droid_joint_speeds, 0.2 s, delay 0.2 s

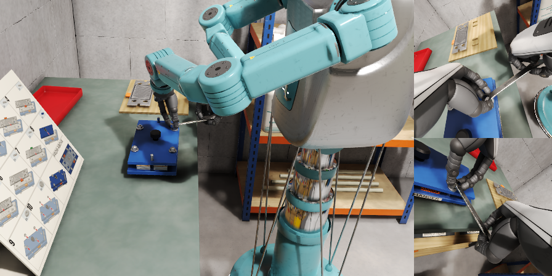R joints 67 17 -111 117 34 -112 148, 329 -98 44, 0 0 -100, 75 -66 0, 0, tips 17 40 106, 20 51 108, 7 45 62. L joints 67 10 -83 74 77 -62 -1, 432 -45 76, -30 13 -95, -38 89 25, 14, tips 15 -33 124, 24 -62 125, 6 -63 124. Torso joints 375. Base. Camera 399 1045 635, -5 -87 -49, -100 3 5

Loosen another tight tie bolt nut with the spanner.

[0.04, 0.05, -0.06, 0.07, -0.06, 0.07, -0.10, 1.00, 0.000, 0.020, -0.009, 0.001, -0.016, -0.009, -0.005, 0.001, -0.006, -0.32, 0.40, 0.13, 0.47, -0.29, 0.62, 0.04, 1.00, 0.000, -0.023, -0.005, -0.003, 0.007, -0.002, 0.000, 0.013, -0.004, 0.000, 0.000, 0.000, 0.00]
